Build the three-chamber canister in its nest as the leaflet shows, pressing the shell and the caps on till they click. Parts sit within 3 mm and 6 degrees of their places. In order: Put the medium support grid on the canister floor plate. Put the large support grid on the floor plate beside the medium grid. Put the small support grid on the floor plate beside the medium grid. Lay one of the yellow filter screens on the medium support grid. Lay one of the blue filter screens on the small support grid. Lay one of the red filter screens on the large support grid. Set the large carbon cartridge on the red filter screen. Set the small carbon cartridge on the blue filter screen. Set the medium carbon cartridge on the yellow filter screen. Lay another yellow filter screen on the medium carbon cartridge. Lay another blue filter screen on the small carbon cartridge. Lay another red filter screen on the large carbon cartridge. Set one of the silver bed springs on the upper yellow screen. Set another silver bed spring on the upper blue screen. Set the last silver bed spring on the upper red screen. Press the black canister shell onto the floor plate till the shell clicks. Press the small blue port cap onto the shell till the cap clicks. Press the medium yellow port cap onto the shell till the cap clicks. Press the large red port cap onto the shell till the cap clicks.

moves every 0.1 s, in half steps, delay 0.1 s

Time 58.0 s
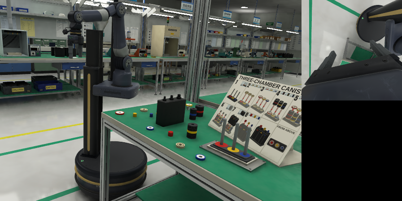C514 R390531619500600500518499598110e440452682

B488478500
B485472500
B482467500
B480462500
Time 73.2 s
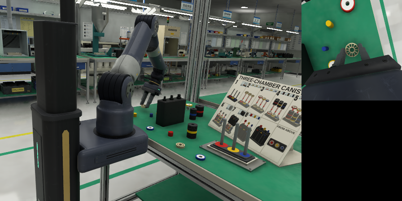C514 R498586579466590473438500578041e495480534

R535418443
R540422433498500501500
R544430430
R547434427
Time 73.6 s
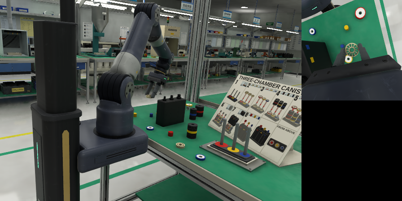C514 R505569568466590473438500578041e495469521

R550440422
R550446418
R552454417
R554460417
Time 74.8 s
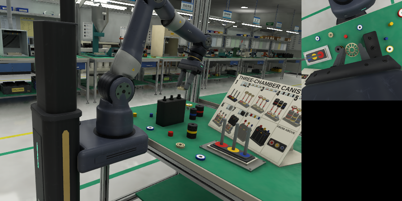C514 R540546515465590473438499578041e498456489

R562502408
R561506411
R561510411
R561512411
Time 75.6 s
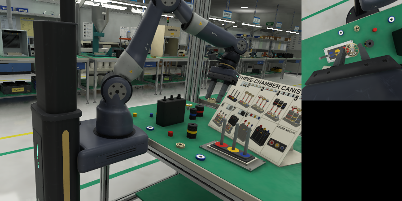C514 R566549476465590473438499578041e512460478

R555528419
R547528427
R537522443
R526516461
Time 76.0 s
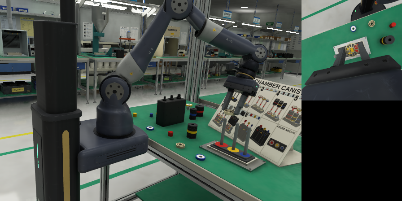C514 R578555459465590473438499578041e523466472

R514508479
R506502492
hold
hold
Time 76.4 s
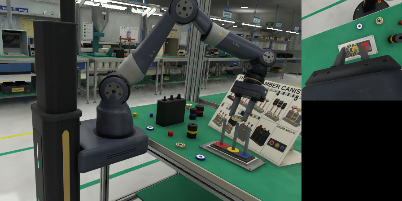C514 R582557453465590473438500578041e526468470

hold
hold
hold
R497500503
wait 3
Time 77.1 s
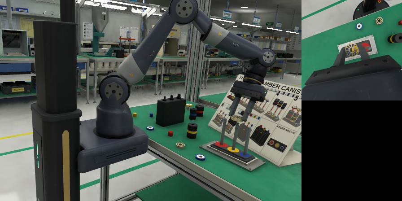C514 R582557454465590473438500578041e526468470

R505500509500498500500
R512500517500494500500
R508502514
R504504505
R500506500
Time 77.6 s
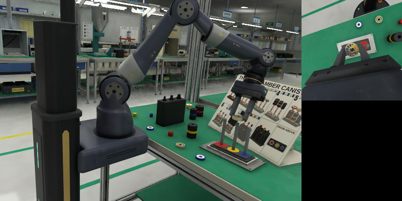C514 R583558456466590472436500577041e527469471

R498510501
R498514499
R498520499
R498526501
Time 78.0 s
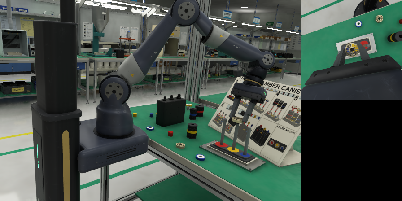C514 R584560456466590472436500577041e528470471

R498534501
R498548501
R500562500
R500574500
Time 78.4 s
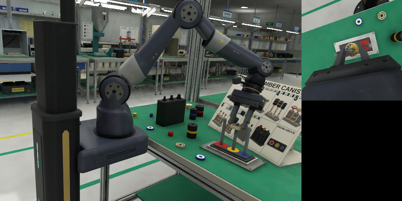C514 R583568456466590472436500577041e531472471

R498578499
R498564499500500500500
R498546501
R498528501
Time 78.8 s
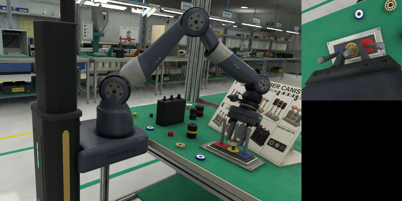C514 R583583456466590472436499577041e538479471

R498516501
R500506500
hold
hold
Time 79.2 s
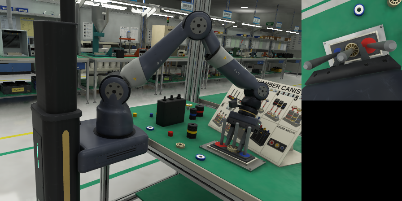C514 R583588456466590472436500577041e540481471

R498500501500500500510
R498500501500500500506
hold
hold
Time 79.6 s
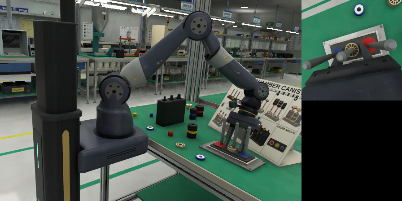C514 R584588456466590472436500577047e540481472

R498496499
R499484498
R500468500
R498446501
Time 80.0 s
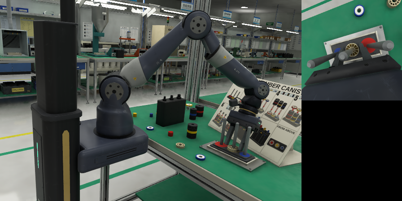C514 R584586456466590472436500577047e539480471

R498426501
R500406500
R498396501
R495396510500498500500
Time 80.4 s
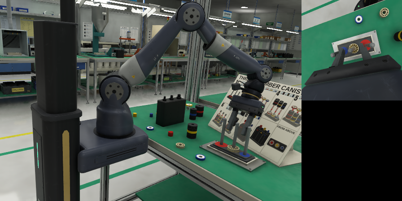C514 R584569456466590472436500577047e533474471

R491402526500494500500
R483426553500486500500
R476454580500480500517
R471478597498476501500
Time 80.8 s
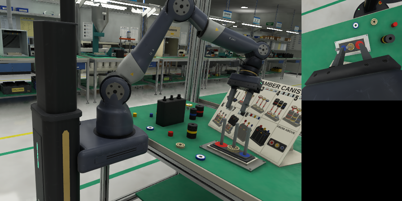C514 R581551465469590470430500572047e523466474

R468492600499476502500
R468498600501476502500
R470500601502474499500
R470500601502474499500
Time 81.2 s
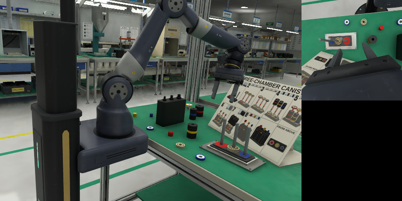C514 R574549486474589463418500557064e517463483

R470500601500474500500
R470500601500474500500
R470500601500474500500
R470502601501472502500
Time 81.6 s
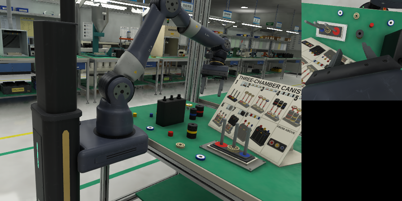C514 R568549508482589459408500540064e512463493

R471504599502472501500
R471508599502474499500
R471512599500474500500
R470516601500472500500
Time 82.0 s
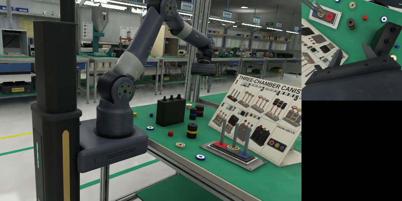C514 R562550530491589456402500520064e510465503

R470518601502472499500
R471522599502472501500
R473524596501472502500
R472530594500472500500
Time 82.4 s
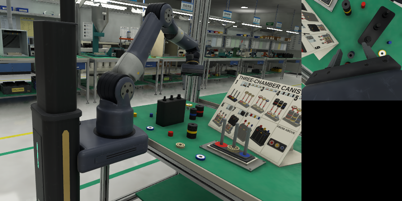C514 R556555552500589455400499499064e508470515

R470534595502472499500
R472538594502474499500
R472540592502474499500
R473546590500472500500
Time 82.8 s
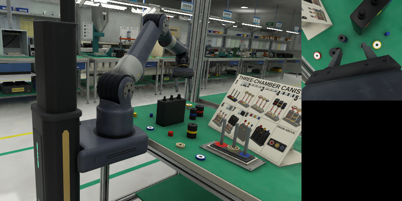C514 R549562573509589456402500479064e506479529

R474550587500472500500
R474554585502474501500
R475554583502476501500
R478550573502478499500
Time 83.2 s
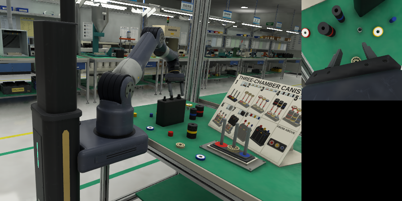C514 R543574593517589459409499459064e503493542

R481544562502480499500
R485532546502484499500
R490520530500490500500
R495508512
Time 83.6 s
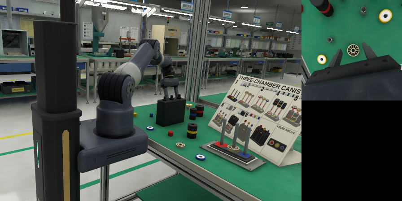C514 R540582606523589462415499448064e500507551

R499502502502498499500
hold
hold
hold
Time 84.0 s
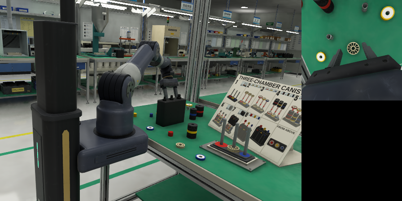C514 R540583607524590462416500446064e500509552

hold
R501496496
R502496493
hold
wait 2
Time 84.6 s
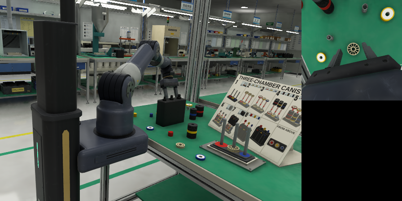C514 R540583606524590462416500446064e500508551

R499512498
R499528498
R499542498
R499544498
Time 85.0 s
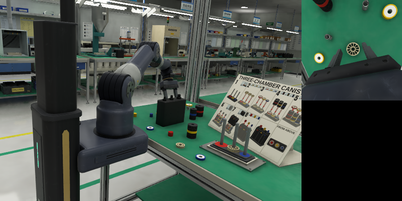C514 R540587607524590462416500446064e500510552

R499534498
R499518498
R501508496
hold
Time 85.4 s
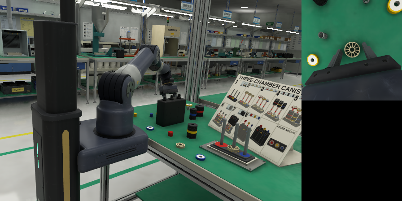C514 R540594606524590462416500446064e500514553

R499498498
R499498498500500500479
R499498498
hold
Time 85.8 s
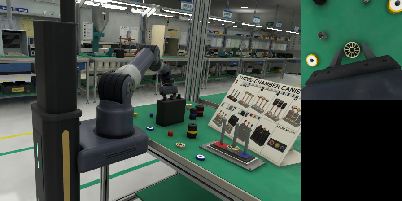C514 R540594606524589462416500446055e500514553

hold
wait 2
R499496498500500500495
R499484498
R501470496
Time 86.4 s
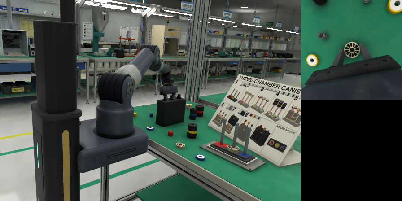C514 R540593606524589462416499446048e500513553

R504450486500502500500
R510436470500504500500
R518430449500506500500
R527432429500510500500
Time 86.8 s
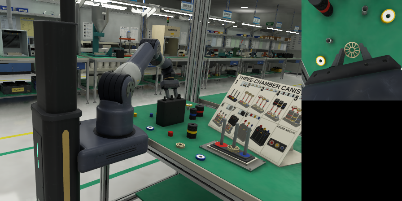C514 R541583602523589462415500448048e501506550

R531438415500510500500
R532444411500510500500
R531450409500512500500
R533454410500512500500
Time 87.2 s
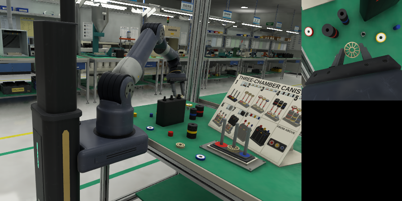C514 R548570585520590460411500455048e503488538

R533454409498510501500
R534458404498510501500
R531462403500512500500
R529468401500512500500
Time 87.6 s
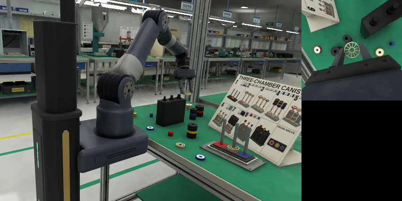C514 R556561562516590459407500463048e505474522

R528474400500510500500
R527478398500510500500
R524482399500512500500
R521486397498512499500
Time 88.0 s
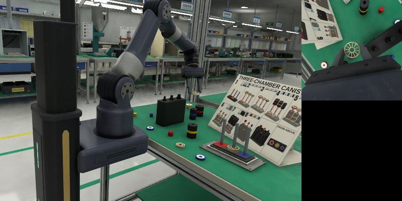C514 R561556544513590458405500470048e505467512

R521490396498510499500
R521494396500510500500
R519498396500510500500
R518500394500510500500
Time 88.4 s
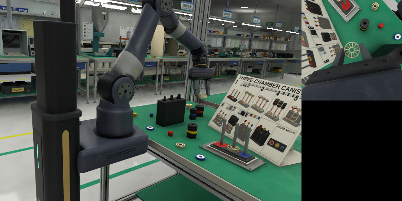C514 R566555521509590457403500478048e505462500

R517500397500510500500
R519500396500510500500
R519502396500510500500
R518504394498510501500
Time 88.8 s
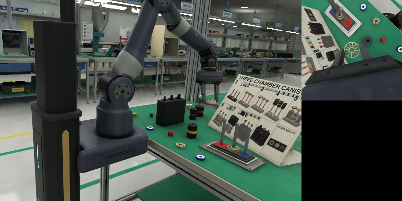C514 R570555499506590457401499485048e504458490

R519504396498510499500
R519504398499510498500
R518502407500508500500
R515502418500506500500
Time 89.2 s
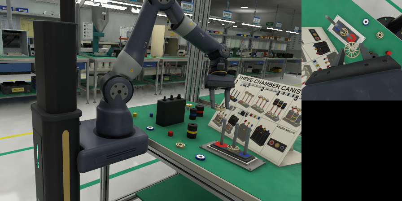C514 R574557477503590456400500492048e506457482

R510502443498506499500
R505502463
R503500482500502500500
hold
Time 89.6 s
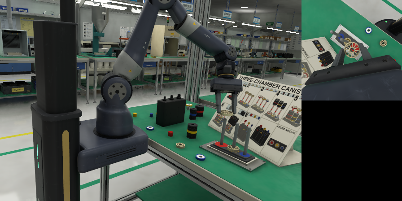C514 R576557466501590456400500496048e507458478

hold
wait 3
R498502501
hold
R498500501
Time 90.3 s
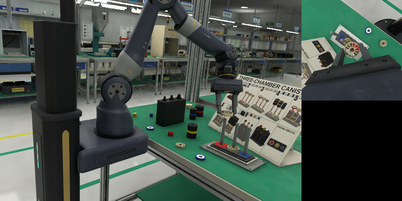C514 R576557466501590456400499496048e507458478

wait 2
R498506499
R498514499
R499520498
R500522500
